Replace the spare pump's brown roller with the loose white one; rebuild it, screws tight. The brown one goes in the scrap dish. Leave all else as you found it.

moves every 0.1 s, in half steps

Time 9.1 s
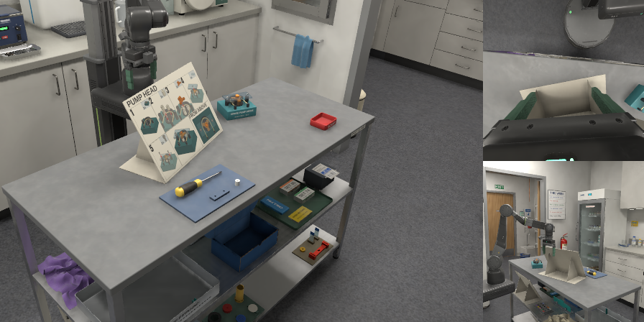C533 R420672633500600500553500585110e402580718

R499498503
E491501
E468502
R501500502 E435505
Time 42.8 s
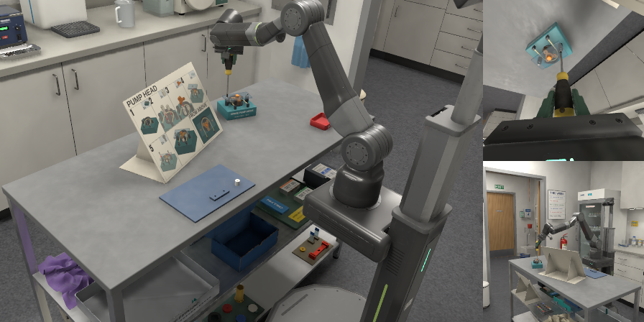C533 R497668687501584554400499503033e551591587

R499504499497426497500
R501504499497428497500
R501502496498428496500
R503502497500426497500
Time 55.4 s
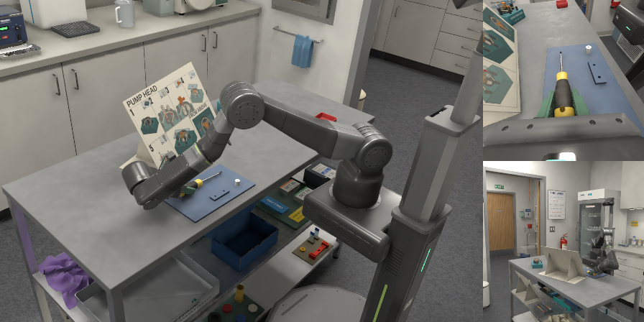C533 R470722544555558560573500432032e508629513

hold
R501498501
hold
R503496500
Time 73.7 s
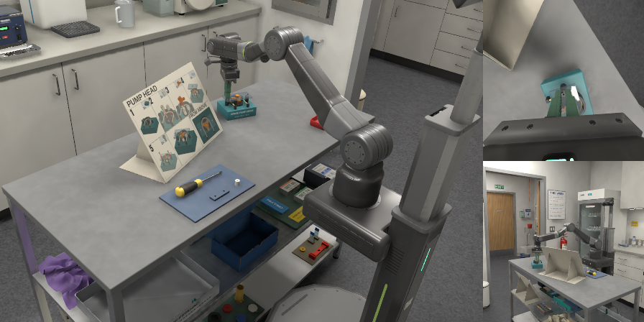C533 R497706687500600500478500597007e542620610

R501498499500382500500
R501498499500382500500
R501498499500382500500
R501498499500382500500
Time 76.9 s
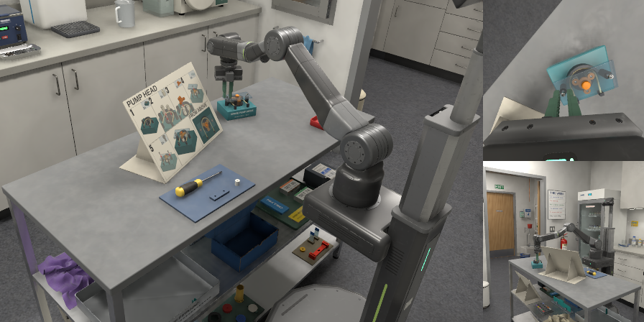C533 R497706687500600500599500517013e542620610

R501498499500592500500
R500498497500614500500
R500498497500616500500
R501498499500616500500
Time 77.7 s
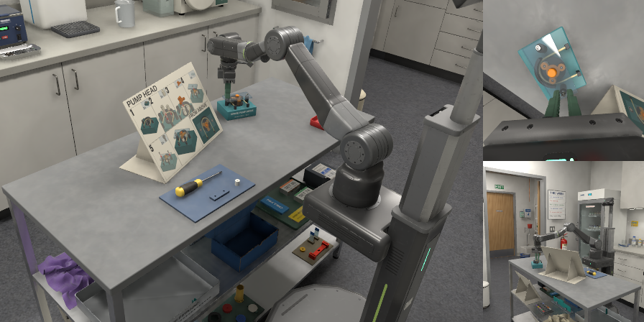C533 R497706687500600500499500400013e542619610

R501498499500616500500
R500498497500616500500
R500498497500618500500
R501498499500618500500
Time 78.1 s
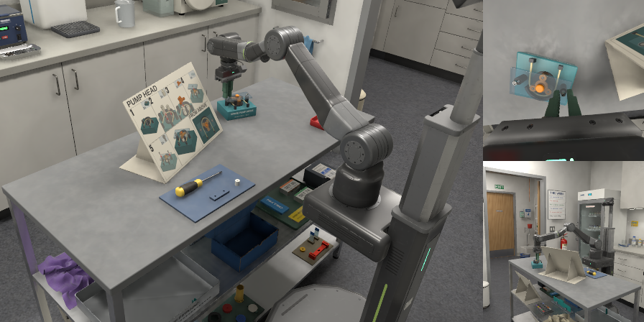C533 R497706687500600500423500436013e542619610

R501498499500618500500
R501500499500618500500
R501500499500616500500
R501498499500616500500
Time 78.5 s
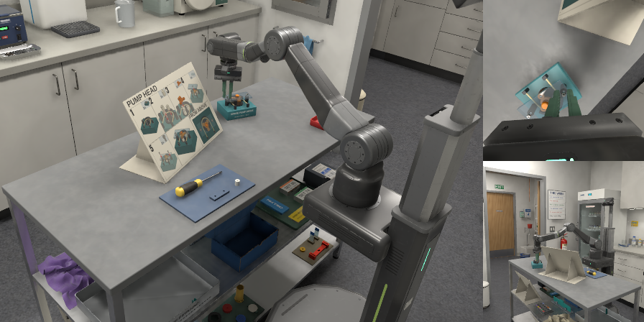C533 R497706687500600500402500518013e542620610

R501498499500618500500
R501498499500618500500
R501498499500616500500
R501498496500616500500
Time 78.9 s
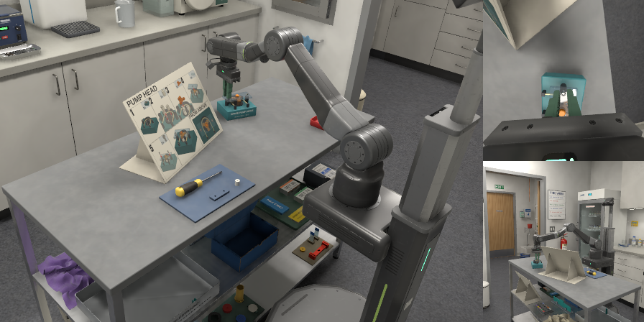C533 R497706687501600500450501587013e542620610

R501498496500618500500
R501498499501618501500
R501498499501610501486
R501498499500568500500
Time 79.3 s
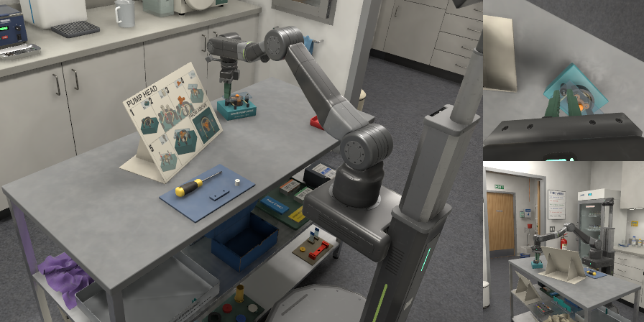C533 R497706686500600500529500596013e542619610

R501498499500524500500
R501498499500504500500
hold
hold
R501498499500492500500
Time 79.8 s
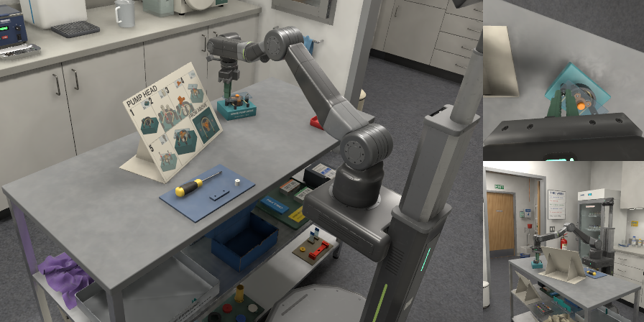C533 R497706687500600500533500594007e542620610

R501498499500452500500
R501498499500408500500
R501498499500386500500
R500498497500384500500
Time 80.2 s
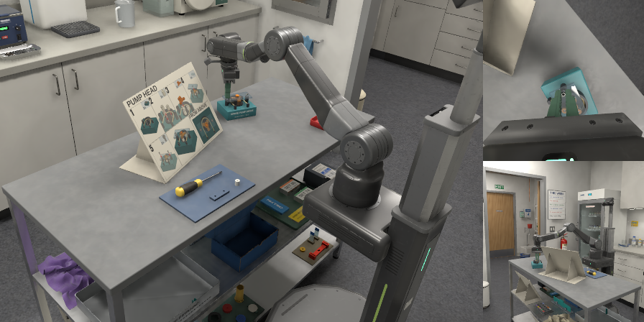C533 R497706687500600500477500597007e542620610

R500498497500384500500
R500498497500382500500
R500498497500382500500
R501498499500382500500
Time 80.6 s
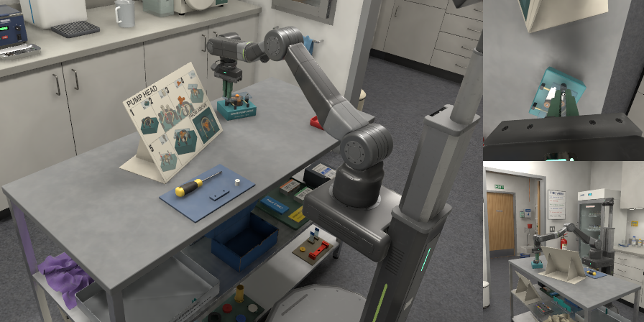C533 R497706687500600500411500545007e542620610

R503498497500382500500
R503498497500384500500
R501498496500384500500
R501498496499382499500
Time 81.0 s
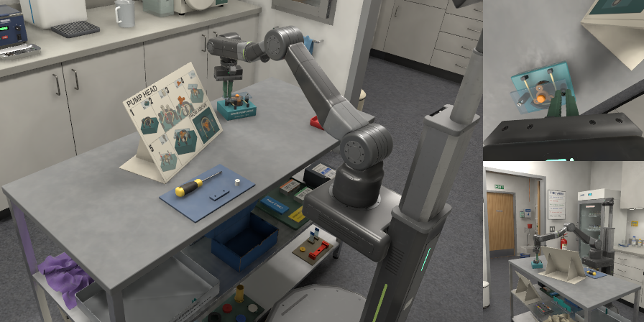C533 R497706687500600501408500461007e542619610

R503498497499382499500
R503498497500382500500
R503498497500382500500
R503498497500384500500
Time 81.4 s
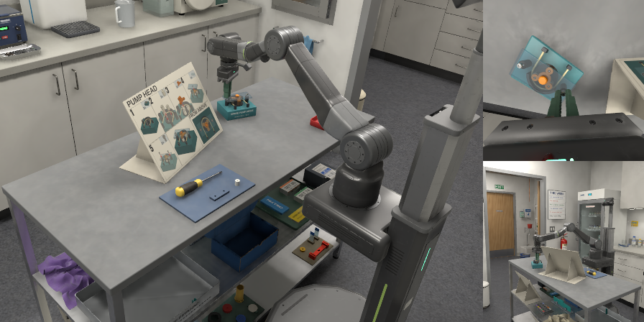C533 R497706687500600500471500404007e542619610

R503498497500384500500
R503498497500382500500
R503498497501382499500
R503498497501384499500
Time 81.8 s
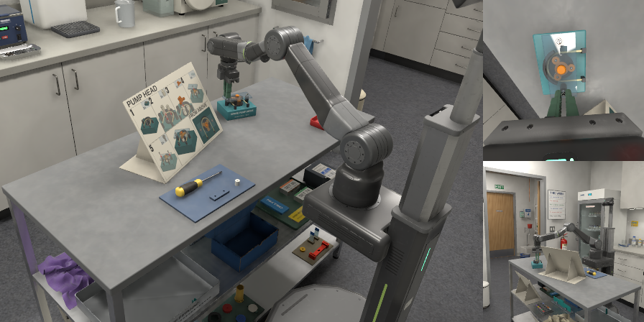C533 R497706687500600500555500416007e542619610

R503498497500384500500
R501498499500382500500
R501498499500382500500
R501498499500390500510
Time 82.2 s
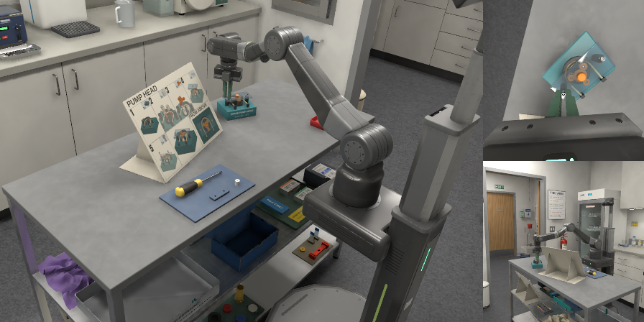C533 R497706686500600500597500477007e542620610

R501498499500432500506
R501498499500476500500
R501498499500496500500
hold
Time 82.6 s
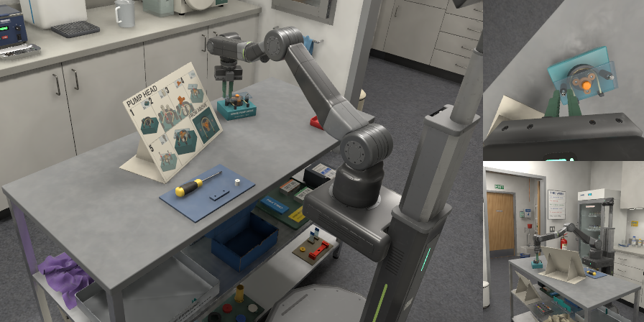C533 R497706687500600499598500519013e542620610

hold
R501498499500508500500
R501498499500548500500
R501498499500592500500
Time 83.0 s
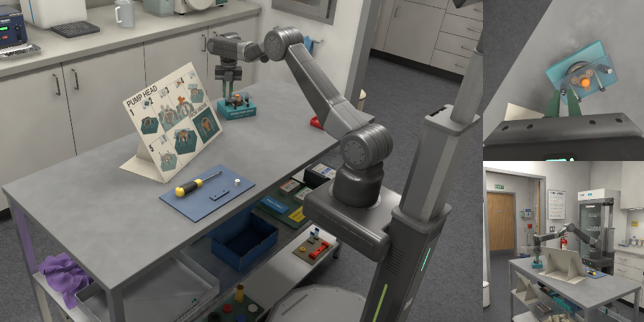C533 R497706687500600499600500495013e542620610

R501498499500614500500
R501498499501618499500
R503498497501618499500
R501498496500616500500
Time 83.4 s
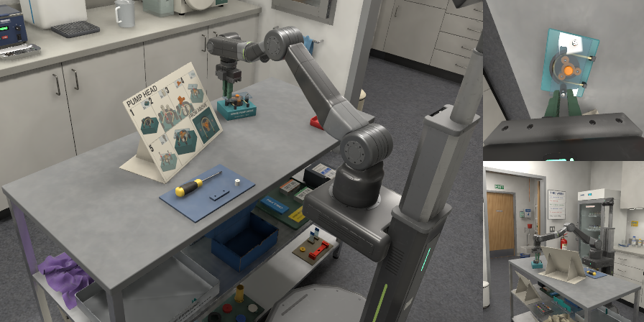C533 R497706687500600500560500420013e542620610

R501498499500616500500
R500498500500618500500
R501498499500618500500
R500498497500618500500
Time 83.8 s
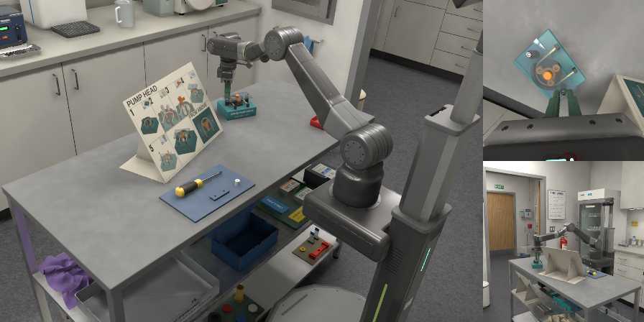C533 R497706687500600500478500403013e542620610

R501498499500618500500
R501498499500616500500
R503498497500616500500
R500498497500618500500
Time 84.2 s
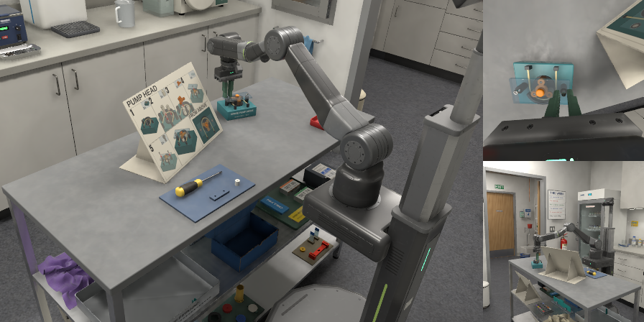C533 R497706687500600500411500454013e542619610

R500498497500618500500
R501498499500616500500
R501498499500616500500
R501498499500618500500
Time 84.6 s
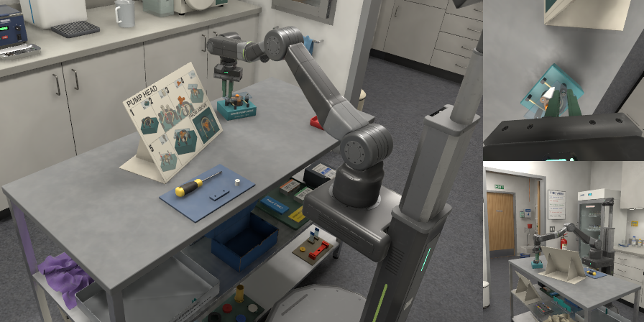C533 R497706687500600500404500528013e542620610

R501500499500618500500
R501498499500618500500
R503498497500618500500
R503498497500616500500
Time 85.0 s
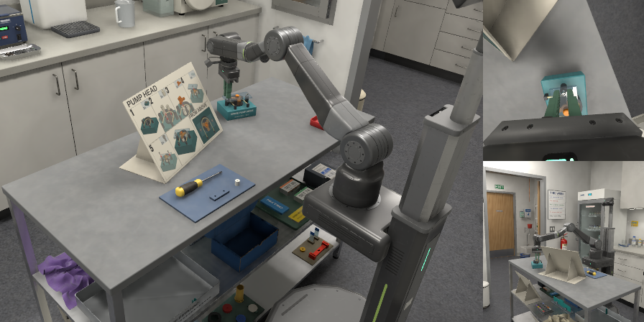C533 R497706687500600499461501592013e542620610

R501498499500616500500
R501498499501610499500
R501498499501570499500
R500498497
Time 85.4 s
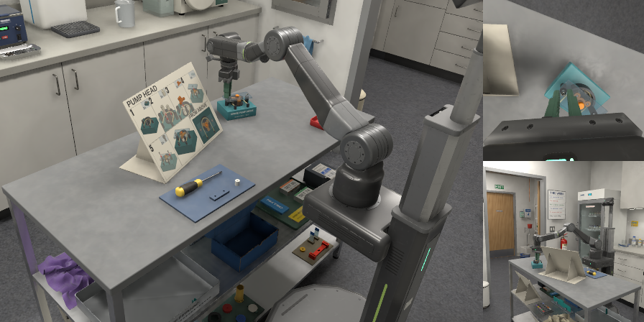C533 R497706687501600500533500594013e542620610

hold
hold
R501498499501500501486
hold
hold
